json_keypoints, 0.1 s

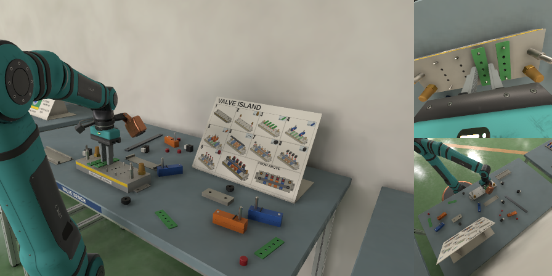R 374 142 54, 0 0 -100, 22 98 0, 25. Camera -385 -568 469, 88 37 -31, 40 -92 4
{"arm": {"points": [373.8, 142.3, 174.2, 368.7, 120.2, 54.2, 378.5, 164.0, 54.1]}}

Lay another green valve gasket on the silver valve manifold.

{"arm": {"points": [373.2, 142.6, 167.8, 369.3, 125.9, 47.8, 376.8, 159.0, 47.8]}}
